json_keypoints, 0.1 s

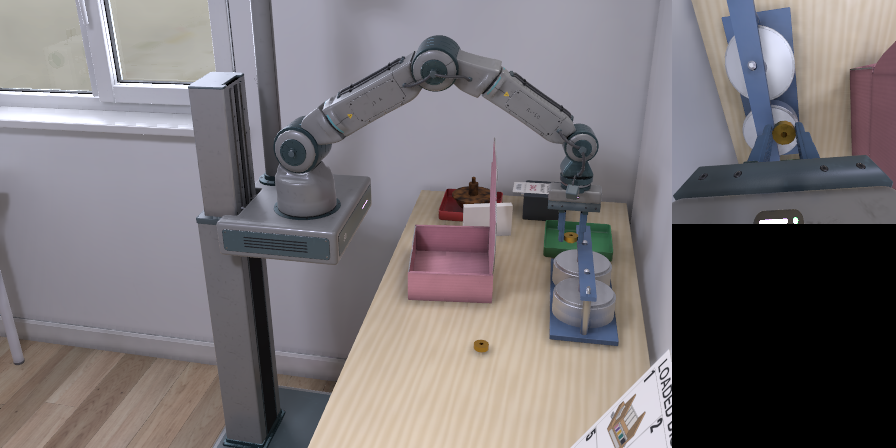R 686 9 157, 0 -1 -100, -100 0 0, 31. Base. Camera 634 -1629 958, -27 86 -43, 96 27 -5
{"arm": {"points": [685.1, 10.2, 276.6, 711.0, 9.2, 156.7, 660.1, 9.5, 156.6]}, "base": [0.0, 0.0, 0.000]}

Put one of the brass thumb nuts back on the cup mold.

{"arm": {"points": [702.5, 74.5, 283.6, 713.1, 73.9, 163.7, 693.1, 74.0, 163.6]}}
